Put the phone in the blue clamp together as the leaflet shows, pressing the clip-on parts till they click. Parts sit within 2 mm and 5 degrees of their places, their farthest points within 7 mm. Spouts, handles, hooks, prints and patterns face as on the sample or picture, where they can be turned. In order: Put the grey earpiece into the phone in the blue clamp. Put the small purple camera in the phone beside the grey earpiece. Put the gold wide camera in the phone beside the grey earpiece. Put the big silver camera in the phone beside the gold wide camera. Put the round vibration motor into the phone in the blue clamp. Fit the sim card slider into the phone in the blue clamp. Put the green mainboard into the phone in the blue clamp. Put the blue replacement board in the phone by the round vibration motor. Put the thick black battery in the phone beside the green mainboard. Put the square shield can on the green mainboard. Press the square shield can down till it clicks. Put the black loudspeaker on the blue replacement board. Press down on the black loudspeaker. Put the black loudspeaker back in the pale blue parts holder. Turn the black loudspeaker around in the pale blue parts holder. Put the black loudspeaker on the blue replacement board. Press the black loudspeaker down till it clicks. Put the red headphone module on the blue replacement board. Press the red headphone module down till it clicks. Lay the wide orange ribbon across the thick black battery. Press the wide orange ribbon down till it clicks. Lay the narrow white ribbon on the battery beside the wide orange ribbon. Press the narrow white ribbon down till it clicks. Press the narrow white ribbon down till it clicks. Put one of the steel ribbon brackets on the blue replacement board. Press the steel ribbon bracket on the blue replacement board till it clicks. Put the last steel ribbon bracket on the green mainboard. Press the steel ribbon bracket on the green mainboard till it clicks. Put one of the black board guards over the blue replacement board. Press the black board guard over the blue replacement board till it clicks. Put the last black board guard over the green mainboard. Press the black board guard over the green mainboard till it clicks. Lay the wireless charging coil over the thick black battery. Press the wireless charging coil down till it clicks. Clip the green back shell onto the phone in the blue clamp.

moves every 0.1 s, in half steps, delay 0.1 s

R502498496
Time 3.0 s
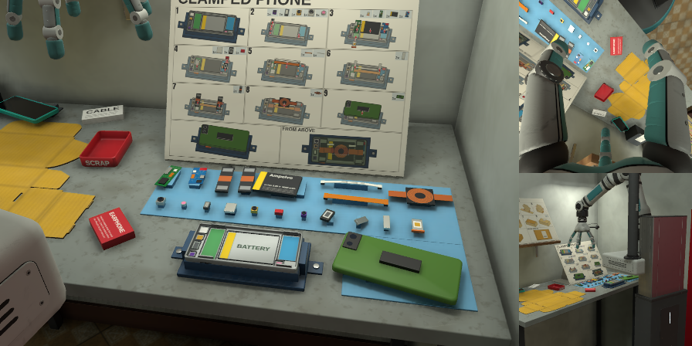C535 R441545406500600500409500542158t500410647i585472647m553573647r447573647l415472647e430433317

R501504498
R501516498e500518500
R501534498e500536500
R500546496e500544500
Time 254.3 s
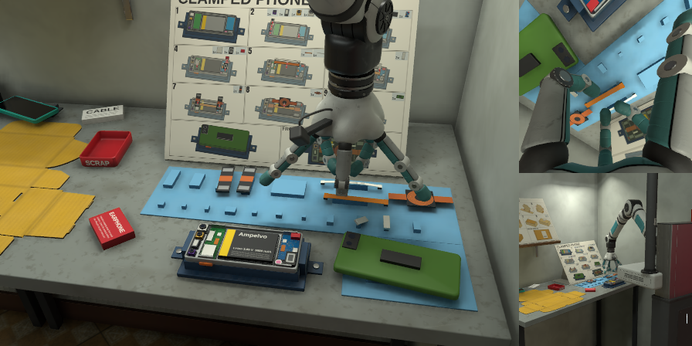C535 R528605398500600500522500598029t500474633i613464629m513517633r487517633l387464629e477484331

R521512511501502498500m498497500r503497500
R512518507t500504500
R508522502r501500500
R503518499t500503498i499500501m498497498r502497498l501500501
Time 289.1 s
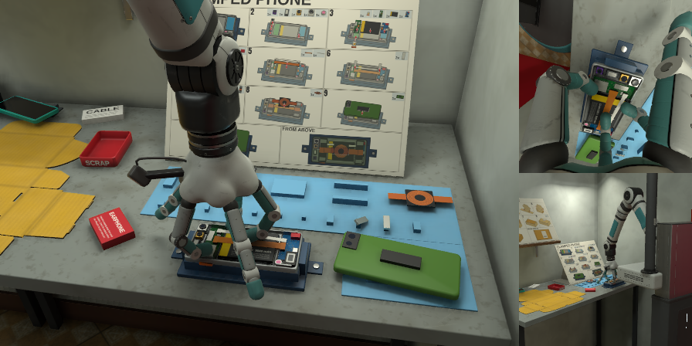C535 R483611371502600492577504564046t500470633i611464631m519526633r482524632l387463629e456466322

R497504485
Rm491491495
hold
Rm490490494
Rm490489494
hold
Rm490488494
Rm489488493
R500506484
Rm489487493
R498506483m488487492
R496506482
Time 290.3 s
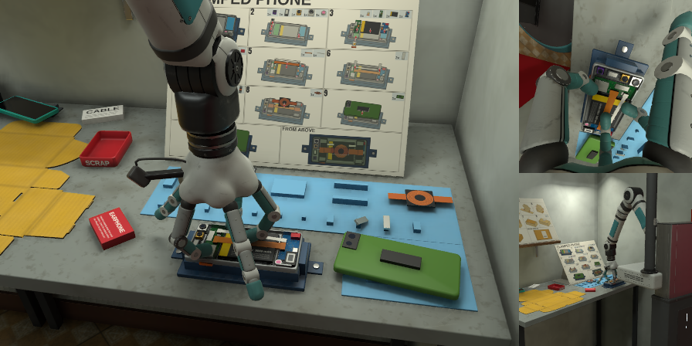C535 R483611371502600493577503564047t500470633i611464631m520527634r482524632l387463629e456466322

Rm488486492
Rm487486491
Rm487485491
hold
Rm487484490
Rm486484490
hold
R497506480m486483489
R498506478
Rm485483488
R496506478
Rm484482488
Rm484482487
hold
Rm483481486
hold
Rm482481485
Ri501499498m491490494r501499500
R498506483t500503500m497497499r503496500
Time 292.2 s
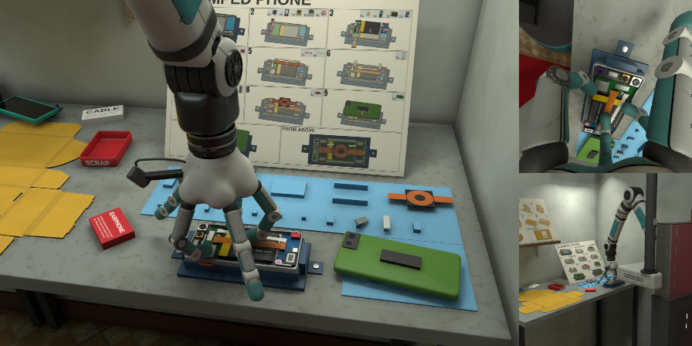C535 R483611371502600493577503564047t500470633i612464631m520527634r482524632l387463629e456465322

R498506490t500507500m499499500r505493500
R499506497t500509500m498499500r506491500
R502504505t500509500r506491500
R502500508t500505500r503496500
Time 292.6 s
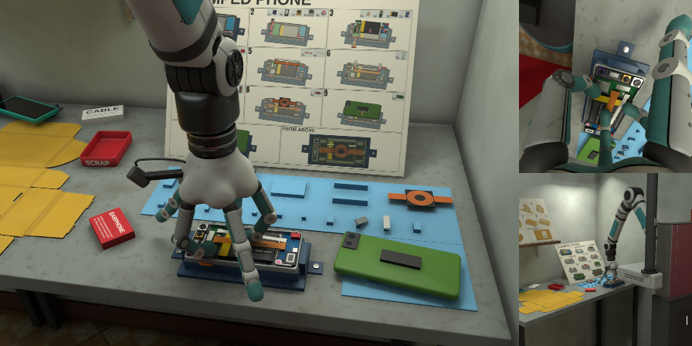C535 R483612371502600492577504564034t500478633i609465633m520527633r488516633l387463629e456466323

R504496509497498501500t500505500r503497500
R511494508501482503500t500502500m500500499r501500500
R519494508502464505500t500504497i503499497m497495497r503496497l501501501
R524496506502456505500t500511492i501500499m492489493r507490492l504501504
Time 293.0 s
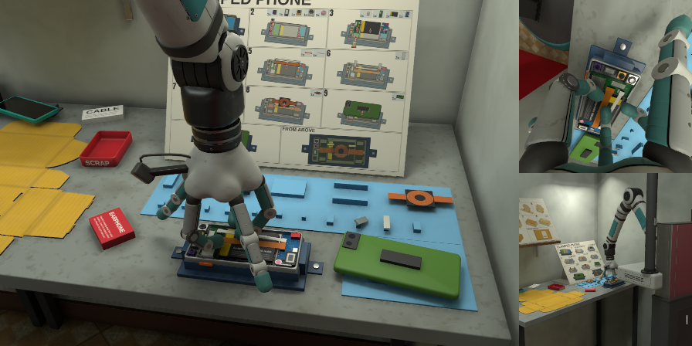C535 R484611373501600492571505571028t500482633i609465633m519526633r491514633l387463629e457467323

R526496507502452505500t500501500i504499496m500499500r500499500l500500499
R524496506503450506500t500498503m500500502l499500499
R522496505503454506500m500499503
R519500503503464504500m496495502
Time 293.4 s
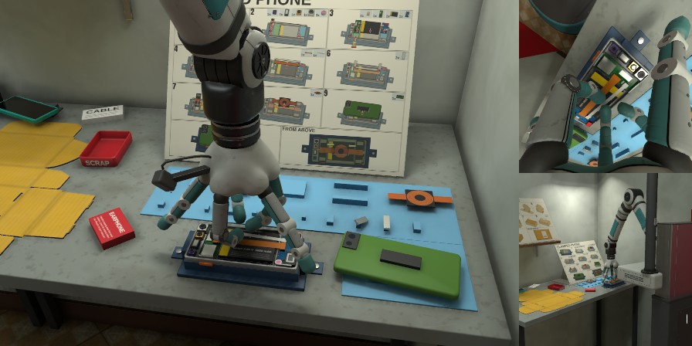C535 R490610375499600493537507593022t500485632i608465634m516522632r492511632l387464629e460468323

R512506502503474504500m494492501
R506508501502486501500t500505497i504499496m498498498r502497498l501500501
R503508499t500512492i501499499m495494493r506492493l506502505
R501504498t500499501i505498496m498498500r500501501l500499500
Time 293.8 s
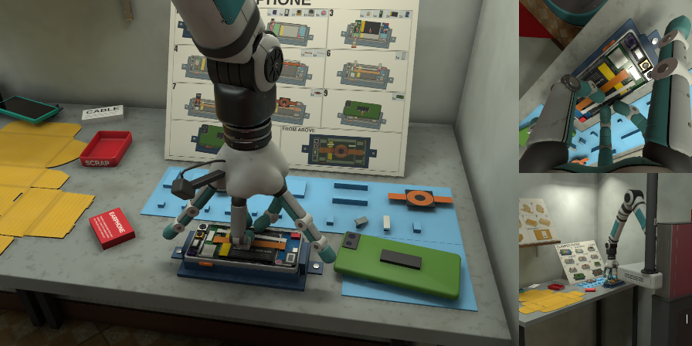C535 R492612376499600494525506597015t500487631i608465633m512516632r492511631l388464630e461469324

Rt500495503l499499499
Rm500499504
Rm499498501l499500499
hold
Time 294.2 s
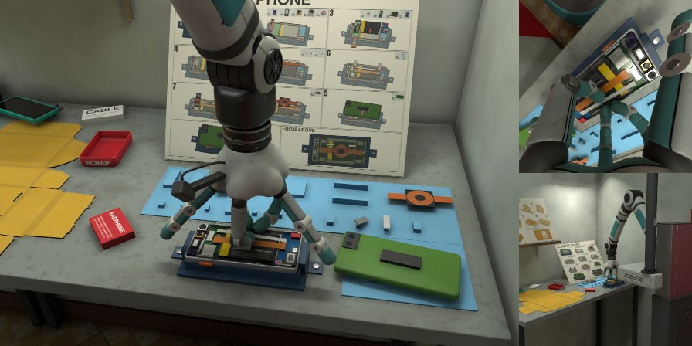C535 R492612375499600494526506597015t500485632i612463629m509513632r492512632l388463630e462469324

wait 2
Rt500501500m499499500r500499500
Rt500505500m497496500r502496500
hold
Rt500505500m497496500r503496500
Rt500505500m497496500r503496500
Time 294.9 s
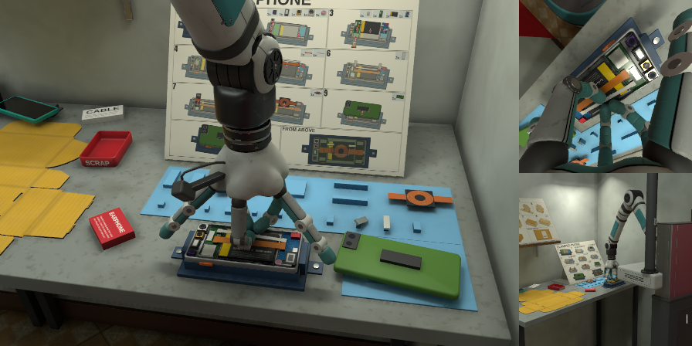C535 R492612375499600494526506596008t500488632i613463629m507509632r493510632l387463629e462469324

Rt500505500m497496500r503496500
Rt500505500m497497500r504496500
Rt500500499m498500499r503498500
Rt500501498i498501502m497498497r503498497l502501502
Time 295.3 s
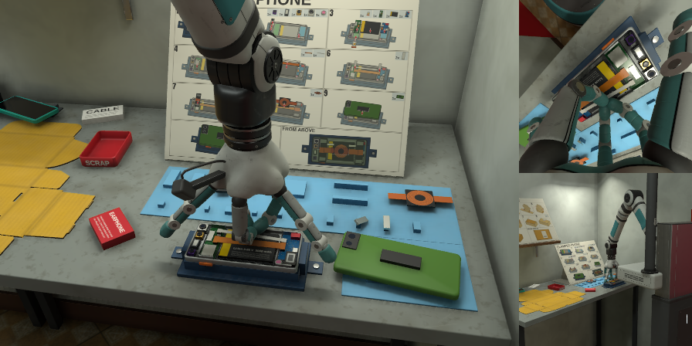C535 R492612376499600495526505596001t500494633i613463629m507507634r493507634l387463629e462469324

Rt500504496i494502505m495496495r504496495l506502505
Rt500506495m494495494r505495494
Rt500505496i494502505l506502505
Rt500503498i494502505m495496496r505496496l506502505
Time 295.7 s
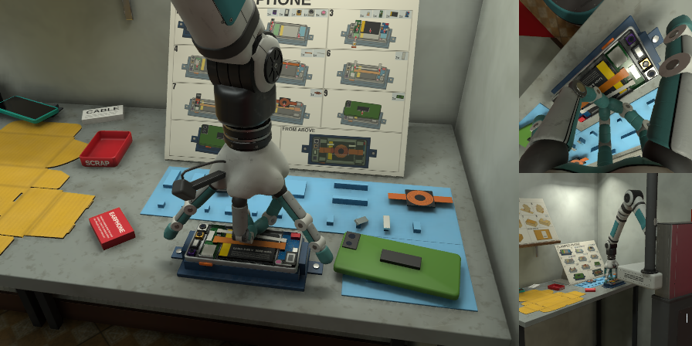C535 R492612376499600495526506596000t500495631i608465633m507506633r493506633l392465633e462469324

Rt500501500i495502504m496498498r503498498l505502504
R498502492t500499500i499500501m497499498r502499498l501500501
R497502489t500496501i506498495m499501499r501501499l494498495
R498502487t500494501i509497492m500503499r500503499l491497492
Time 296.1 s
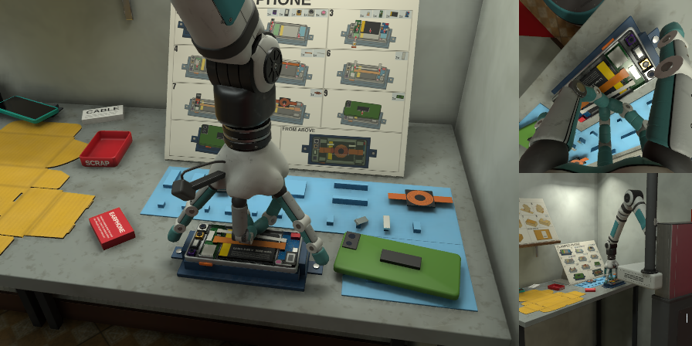C535 R492612376499600495526505596002t500494631i605466636m506508633r493508633l395466636e461469324

R497502485t500494501
R497504485m501501499
R496504486i502499498l498499498
R496504486
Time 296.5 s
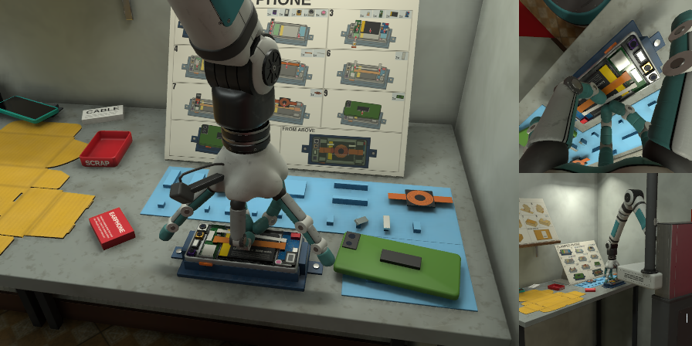C535 R491612374499600495526505597012t500488632i612464629m507513633r493513633l388464629e461468323

R496504486m500497499r500496499
Ri501500500m500495499
Rr500494499
Rm500494498
Rm500493498r499493498
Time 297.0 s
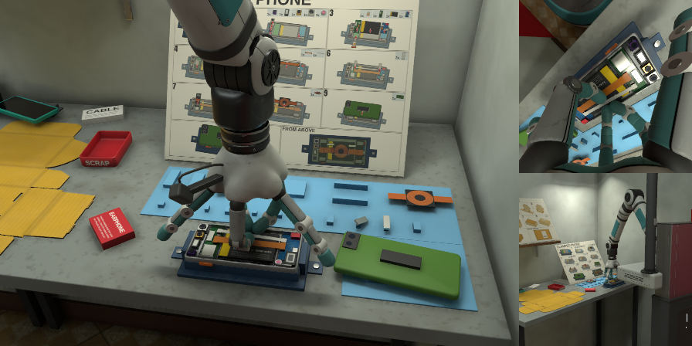C535 R491612374499600495526505597012t500488632i613463628m507513634r493513634l388463629e461468323

Rr499492497
Rm500492497
Rm500492497r500492497
R497502485m501492496r500491496
R497500485m501491496
R497500485r500490496
Rm500490495r500490495
Rr499489495
Rm500489494r499489494
Rr499488493
Rm500488493
R496500486
Rm500487492r499487492
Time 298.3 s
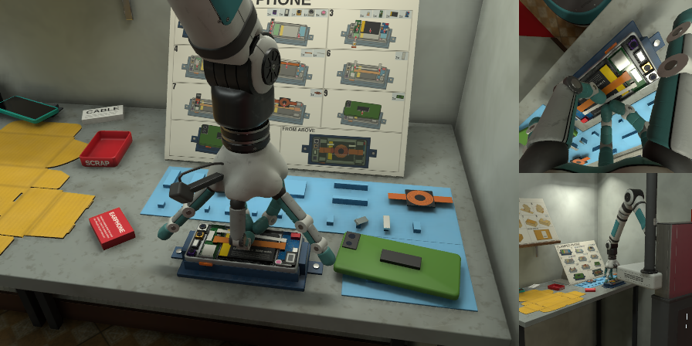C535 R491612374499600495526505597011t500488632i613463629m507512634r493512634l388463629e461468323

R497498485
R497496485r499487491
Rm499496497r500493495
Rm499506503r501505503
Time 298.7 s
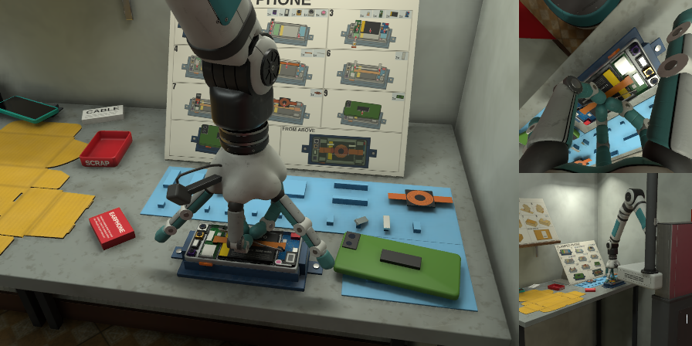C535 R491611372499600494526506596003t500488632i613463629m508501627r492500627l388463629e461468322

Rm500509505r501509506
Rm502506504r499507505
Rm500504502r500505502
Rr501503501
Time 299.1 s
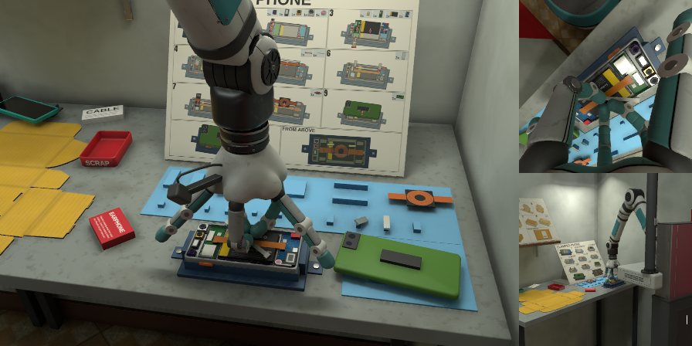C535 R491611373499600494526506596008t500488632i613463629m508508632r492508632l388463629e461468323

hold
hold
hold
hold
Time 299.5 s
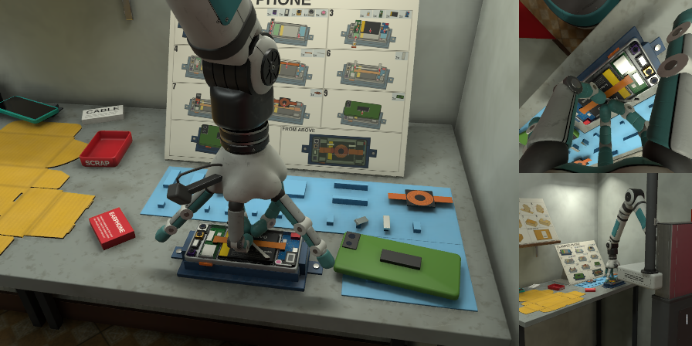C535 R491611373499600494526506596008t500488632i613463629m507509632r493510632l388463629e461468323

hold
hold
hold
hold
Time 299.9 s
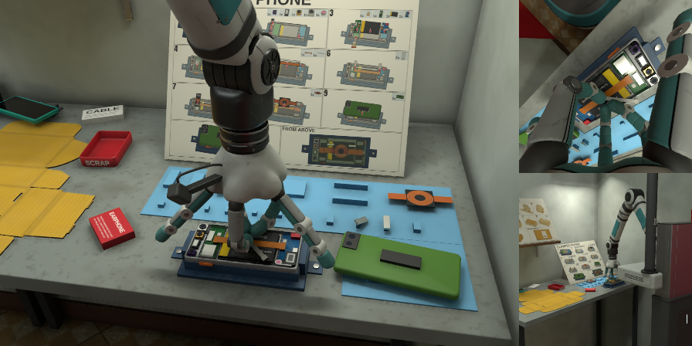C535 R491611373499600494526506596008t500488632i613463629m507509632r493510632l388463629e461468323

R501490498500506500500t500498500m501502500r499502500
R499482497500514500500t500496500m502504500r497504500
R500482496504532497500
R500486496505550496500
